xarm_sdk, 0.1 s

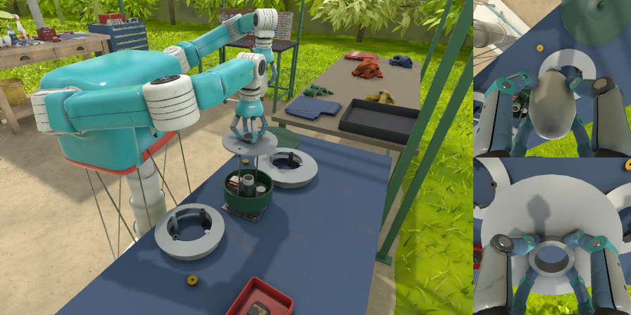R 439 8 286, 2 0 -100, 84 55 2, 45, tips 0 -28 122, 27 0 122, 0 30 122, -31 0 122. L 402 299 372, 0 0 -100, 4 100 0, 45, tips 0 29 122, 29 0 123, 0 -29 122, -29 0 122. Base. Camera 629 -704 679, -26 80 -54, 95 31 1
right.set_servo_cartesian([439.4, 7.8, 285.8, 179.0, 0.8, 123.2])
right.set_gripper_position(302)
right.move_thumb(0.0, -27.8, 122.0)
right.move_index(27.1, 0.0, 121.8)
right.move_middle(0.0, 30.5, 122.4)
right.move_ring(-31.3, 0.0, 122.4)
left.set_servo_cartesian([401.6, 299.1, 372.3, 179.9, -0.2, 177.6])
left.set_gripper_position(300)
left.move_thumb(0.0, 28.9, 122.1)
left.move_index(29.4, 0.0, 122.5)
left.move_middle(0.0, -29.1, 122.0)
left.move_ring(-28.8, 0.0, 122.0)
base.move(0.0, 0.0, 0.0)

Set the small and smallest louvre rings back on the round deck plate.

right.set_servo_cartesian([439.4, 7.9, 275.4, 178.9, 0.9, 123.4])
right.set_gripper_position(201)
right.move_thumb(0.0, 5.3, 101.1)
right.move_index(-12.9, 2.0, 94.8)
right.move_middle(-4.0, -17.5, 85.4)
right.move_ring(16.6, 1.0, 85.4)
left.set_servo_cartesian([401.2, 299.1, 372.7, 179.9, -0.2, 177.6])
left.set_gripper_position(200)
left.move_thumb(1.0, -0.2, 106.1)
left.move_index(-14.6, -1.0, 92.5)
left.move_middle(9.0, 12.9, 92.0)
left.move_ring(5.2, -2.0, 102.2)
